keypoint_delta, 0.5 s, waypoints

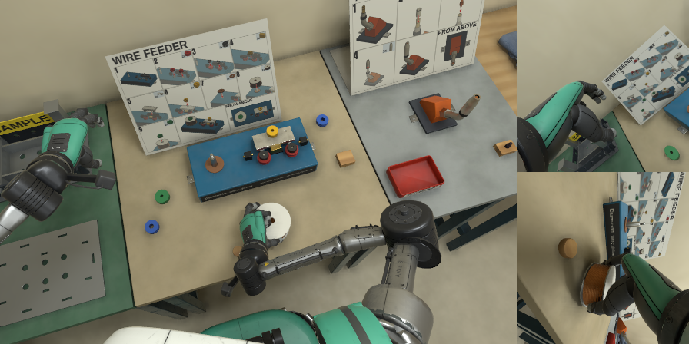R -1 956 281, 56 74 38, -57 0 83, 83, tips 17 2 124, 25 99 126, 5 99 125, -10 41 58, -21 40 52. L -351 664 372, -2 93 37, 6 37 -93, 64, tips 15 -7 125, 24 -86 126, 7 -87 126, -10 -40 66, -21 -39 60. Camera 986, -3 91 41, 100 3 0

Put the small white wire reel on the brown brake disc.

R486416515491501513507501488t499538495i497487502m500478498r499503498l500502498 L500500500500501495500498504t500500500i500499500m500500500l500500500
